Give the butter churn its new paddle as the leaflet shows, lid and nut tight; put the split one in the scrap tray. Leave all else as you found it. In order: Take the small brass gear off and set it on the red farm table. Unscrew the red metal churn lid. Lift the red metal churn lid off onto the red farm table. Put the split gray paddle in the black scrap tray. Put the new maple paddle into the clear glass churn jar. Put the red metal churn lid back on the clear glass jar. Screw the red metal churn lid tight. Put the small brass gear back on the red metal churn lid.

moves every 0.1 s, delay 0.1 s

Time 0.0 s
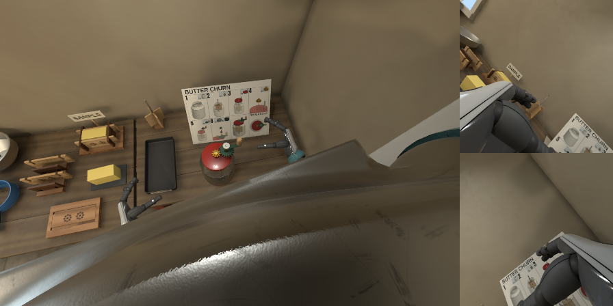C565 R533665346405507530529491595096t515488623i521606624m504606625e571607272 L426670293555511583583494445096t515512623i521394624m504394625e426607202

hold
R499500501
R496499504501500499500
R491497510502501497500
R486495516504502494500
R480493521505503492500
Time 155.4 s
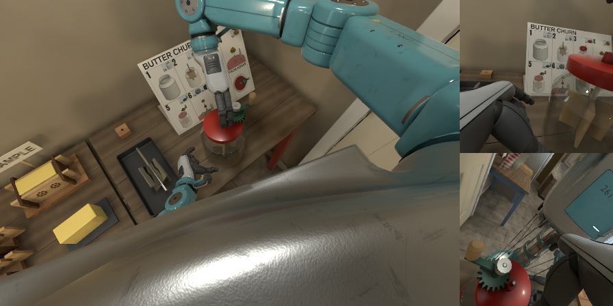C565 R493611339500600500529500404096t515463606i521630607m504630608e543554330 L476661318551567554573500431072t515512623i515395623m506457574e434609215

R500531501501492500500e488508495
R499529500500495500500e489511494
R499523500500497500500
R499512501
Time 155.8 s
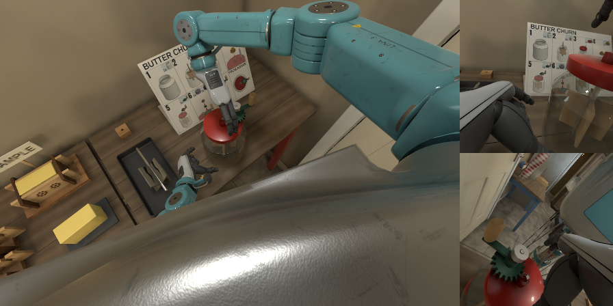C565 R494623340500600500542499409096t515463606i521630607m504630608e538557328 L476661318551567554573500431072t515512623i515395623m506457574e434609215

R500504500
hold
hold
hold
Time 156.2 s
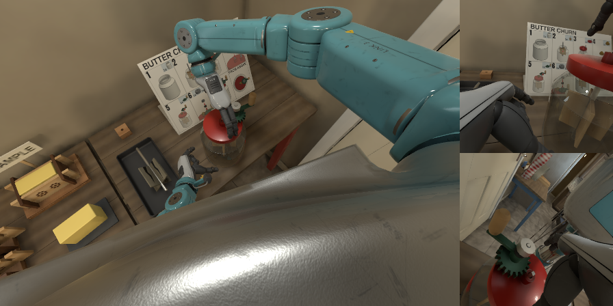C565 R493626340500600500543500410096t515463606i521630607m504630608e537558328 L476661318551567554573500431072t515512623i515395623m506457574e434609215

hold
hold
hold
hold
hold
hold
hold
hold
hold
hold
hold
hold
hold
hold
R500500500500499500500
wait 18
R500507500
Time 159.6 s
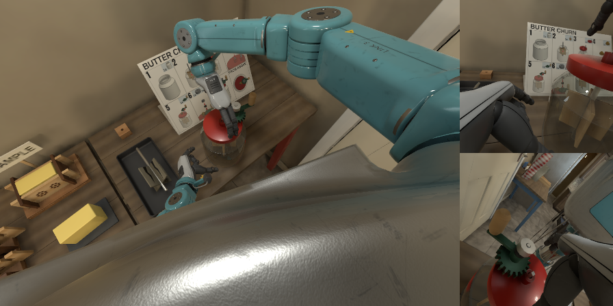C565 R493626340500600500544500410096t515463606i521630607m504630608e537558328 L476661318551567554573500431072t515512623i515395623m506457574e434609215

R500514500
R500519499
R500522499
R500520499
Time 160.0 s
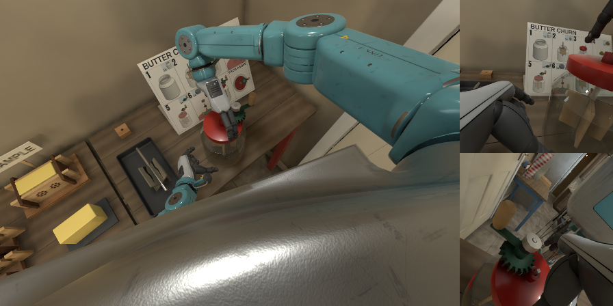C565 R493631339500600500544500410096t515463606i521630607m504630608e535560326 L476661318551567554573500431072t515512623i515395623m506457574e434609215

R500514499
R500507500
R500502500
hold
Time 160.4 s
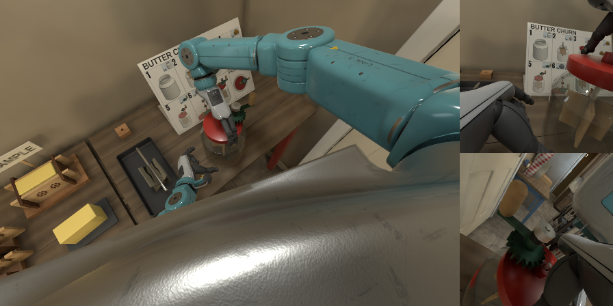C565 R494637339500600500544500410096t515463606i521630607m504630608e532564324 L476661318551567554573500431072t515512623i515395623m506457574e434609215

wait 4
Rt500505505i500495505m500495505
Rt500511509i500489509m500489509
Rt500512509i500488510m500488510
Rt500510507i500487509m500487509
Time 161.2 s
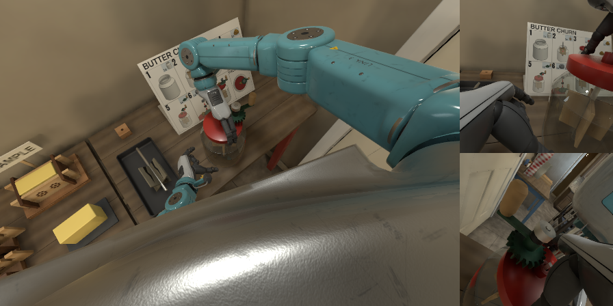C565 R494637339500600500544500410096t515470612i521624612m504624614e533564324 L476661318551567554573500431072t515512623i515395623m506457574e434609215

Rt500507504i500500499m500496503
Rt500506504i499492503m500497500
Rt501518507i499479507m500490501
Rt503539510i499463510m501480503
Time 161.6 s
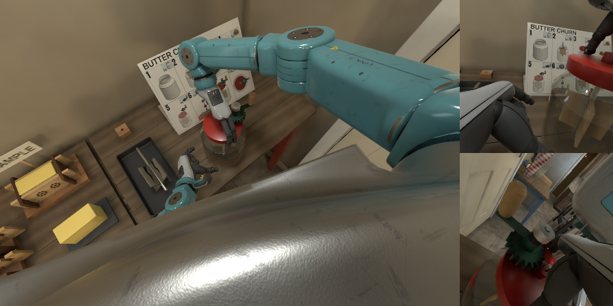C565 R494637339500600500544499410096t515478617i522622614m504620617e533564324 L476661318551567554573500431072t515512623i515395623m506457574e434609215

Rt504548508i499457509m501476503
R499502502t504548508i498457509m501475504
R500503502t504551507i498456509m501475505
R500503501
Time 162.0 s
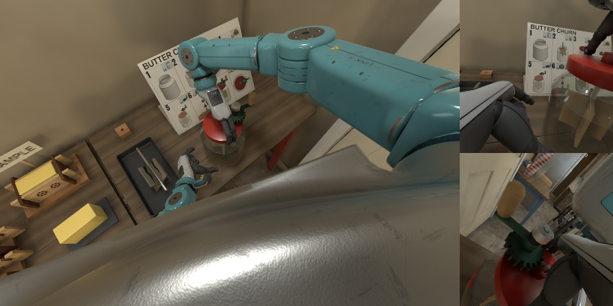C565 R494637339500600500544500410096t516481619i522618616m504617618e533564325 L476661318551567554573500431072t515512623i515395623m506457574e434609216

R500503501500503501500t503550506
R501504501501509501500
R501504501501515500500i498455508m501474503
R502504501501522500500
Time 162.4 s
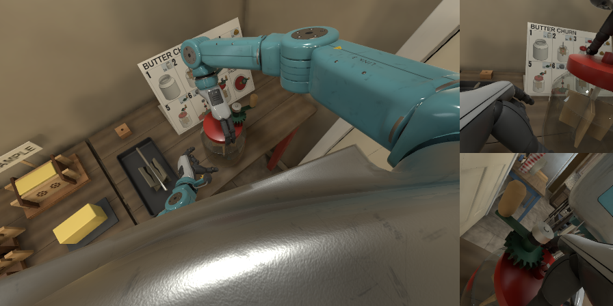C565 R494637339500600499537499407096t517483620i522619616m504617619e534564325 L476661318551567554573500431072t515512623i515395623m506457574e434609215

R502504501501529500500
R503504501501537500500t501548505i498454508e535503506
R503504501501542500500
R504504500501545500500
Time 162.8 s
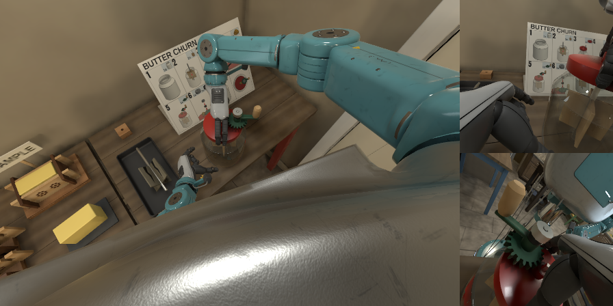C565 R494637339501600499491499400096t517483620i522619616m504617619e543565326 L476661318551567554573500431072t515512623i515395623m506457574e434609215

R504504500502547500500t500547505
R504504500502547500500
R504504499501547500500e550500492
R503504499501548499500m502473504
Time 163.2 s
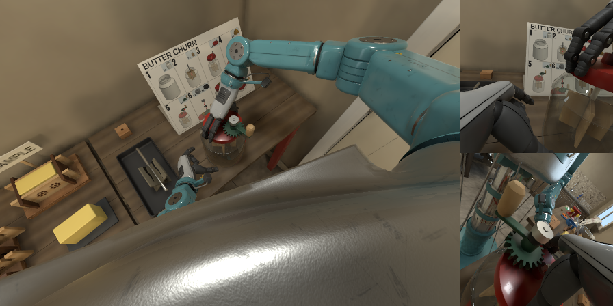C565 R495637338500600499431499428096t516483620i522618616m504617619e564568325 L476661318551567554573500431072t515512623i515395623m506457574e434609215

R503504499501547498500
R503504498501544498500
R503504497501541498500e525501490
R502505496501540498500e520516482
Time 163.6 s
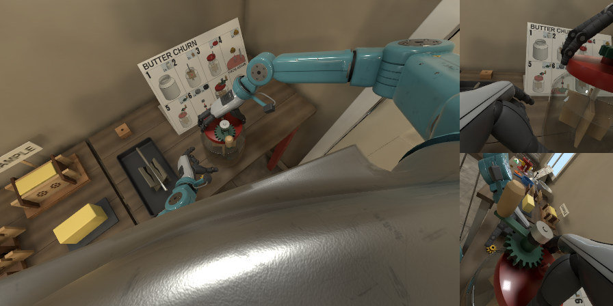C565 R495638338499600499401499487096t516483620i523618616m504617619e581566322 L476661318551567554573500431072t515512623i515395623m506457574e434609216

R501504496500541498500t501546506i497453508e513531474
R501505496500543498500e505537472
R501505497500546497500e496536474
R500504497499546497500
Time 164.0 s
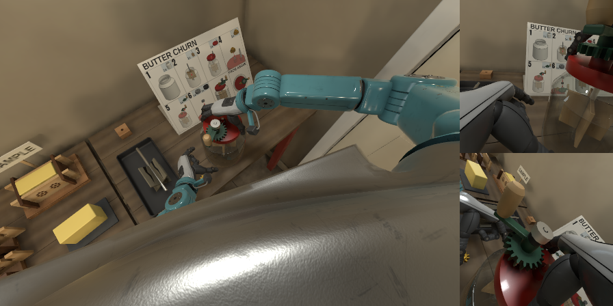C565 R495637337498600500411498546096t514482619i522618616m504617619e587576312 L476661318551567554573500431072t515512623i515395623m506457574e434609215

R500504498499544498500
R500504498499539498500t503546506
R500504498499533498500
R500504498499525498500
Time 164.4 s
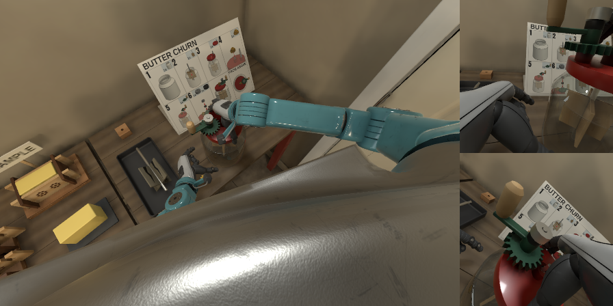C565 R495638337498600501453498588096t515482619i523617617m504616619e581589303 L476661318551567554573500431072t515512623i515395623m506457574e434609215

R500504498498518498500
R500504498498510498500
R500504498498504498500
hold
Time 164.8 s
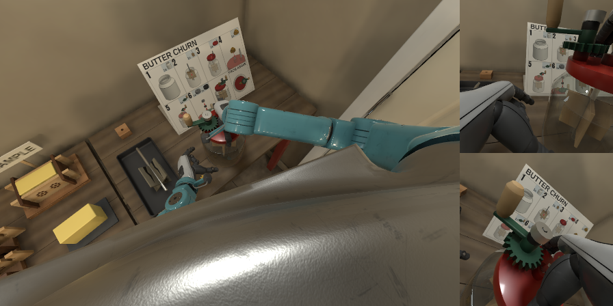C565 R495638337499600502474498596096t515481619i523617617m504616619e575594300 L476661318551567554573500431072t515512623i515395623m506457574e434609215

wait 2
Rt502546506
hold
Rt503538507i497466508m501481503
R500503498t500511504i499489504m500494502
R500502498t500499500i500501500m500501500
R500500498t497499499i501501499m500501499
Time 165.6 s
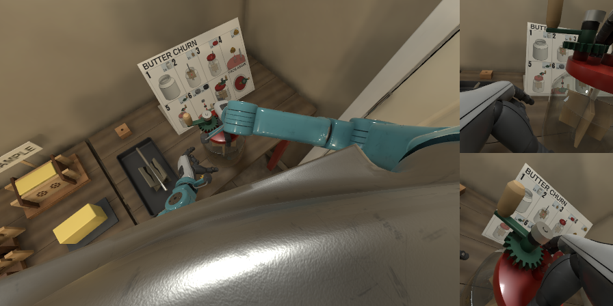C565 R495638337499600502474498597096t517481619i522617617m504616620e574594300 L476661318551567554573500431072t515512623i515395623m506457574e434609215

R500497498t499499499i500501499m501501498
R500490498t502498499i500501499m501501498
R500480498t500494496i500504496m501505495
R500467498500498500500t499487490i499510491m500512489e500491512
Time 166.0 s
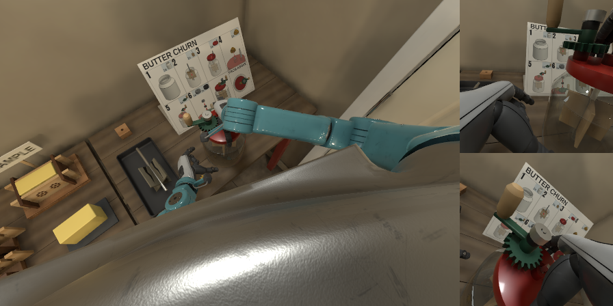C565 R495636336500600500474500597096t515479618i523621615m504619617e574594300 L476661318551567554573500431072t515512623i515395623m506457574e434609215

R501457498500495500500i499508492
R500455498500489499500t500492493i499505495m500507494
R498459498500483499500t500497496m500502499
R496470497499475500500t500498498i500501500
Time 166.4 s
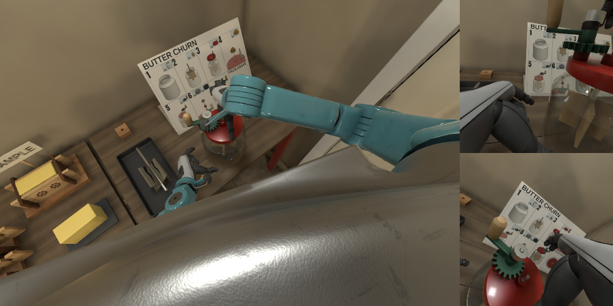C565 R495619335500600500466500594096t515466608i522629607m504630607e574589306 L476661318551567554573500431072t515512623i515395623m506457574e434609215

R495482497499466500500
R494492497500458500500
R494498497500452500500
R495500497499449500500
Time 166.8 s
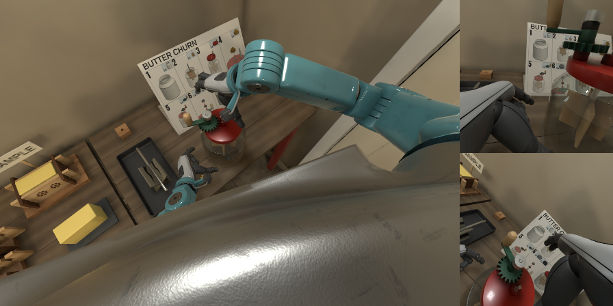C565 R493610334501600500426500567096t515464607i522630607m504631608e581581311 L476661318551567554573500431072t515512623i515395623m506457574e434609215

R495500499499449501500
R496500502499449501500
R497501503499449501500
R498501503499449501500
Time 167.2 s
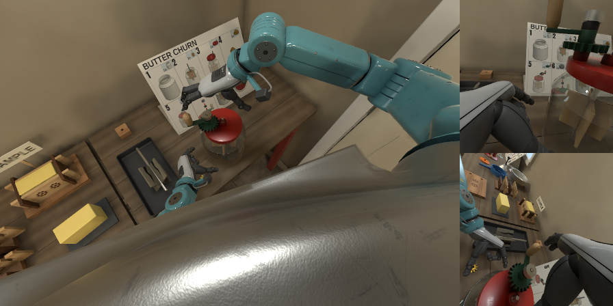C565 R491610333501600501400501498096t515464607i522630607m504631608e582572317 L476661318551567554573500431072t515512623i515395623m506457574e434609215

R499500504500449501500
R501500505500449500500
R502500506500449500500
R504500507500449500500
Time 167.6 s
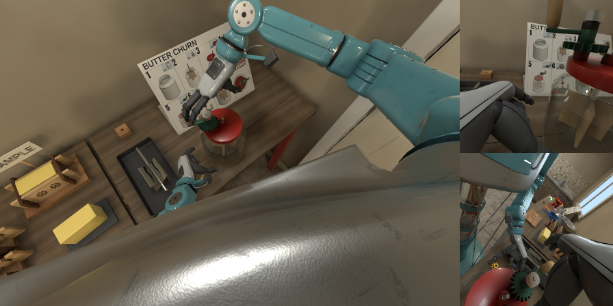C565 R491610335500600500429500430096t515464607i522630607m504631608e568569324 L476661318551567554573500431072t515512623i515395623m506457574e434609215

R505500508500450499500
R505500507501455499500e463477509
R504502505501461499500e473473508
R504509505501470499500e479480505
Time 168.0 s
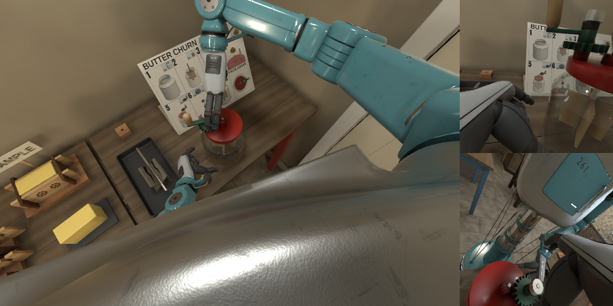C565 R492610338499600499493499400096t515464607i522630607m504631608e551562328 L476661318551567554573500431072t515512623i515395623m506457574e434609215

R503518504500478500500e482491501
R502527502500486500500
R500531501501492500500
R499529500501495500500
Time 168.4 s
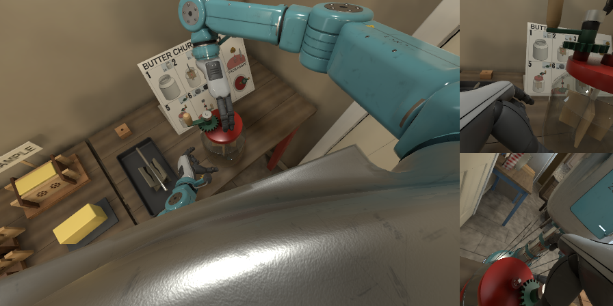C565 R494617339500600499528499404096t515464607i522630607m504631608e543557329 L476661318551567554573500431072t515512623i515395623m506457574e434609215

R500522501501497500500
R500512501
R500505500
hold
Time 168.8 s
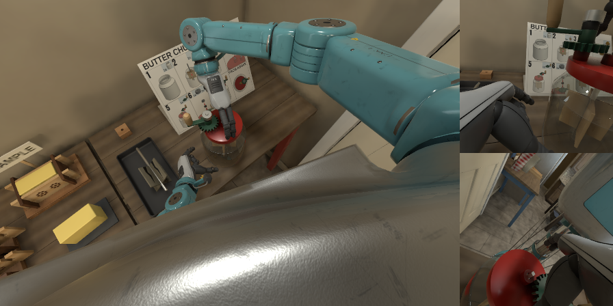C565 R494626340500600500533500406096t515464607i522630607m504631608e539561327 L476661318551567554573500431072t515512623i515395623m506457574e434609215

hold
hold
hold
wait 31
R500506500 L506500507
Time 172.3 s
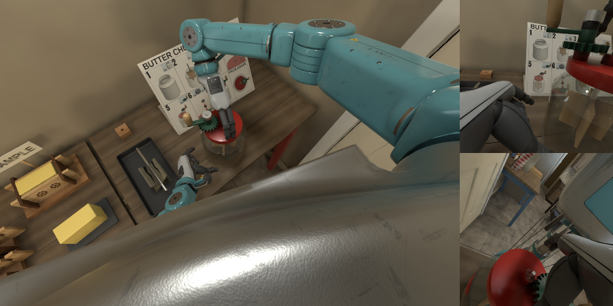C565 R494627340500600500533500406096t515464607i522630607m504631608e539562327 L476661318551567554573500431072t515512623i515395623m506457574e434609215

R500514500 L512500513
R500520500 L514500516
R500523499 L512500514
R500520499 L507500508
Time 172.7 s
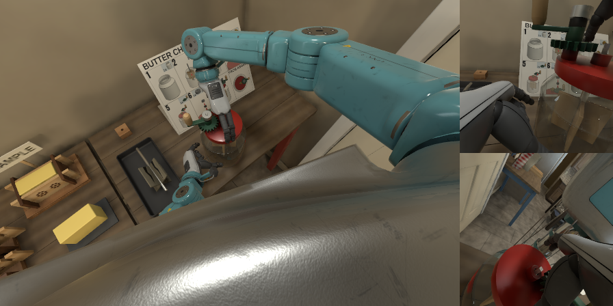C565 R494633339500600500533500406096t515464607i522630607m504631608e537564326 L481661323551567554573500431072t515512623i515395623m506457574e438610220

R500514499 L503500502
R500507500
R500503500
hold
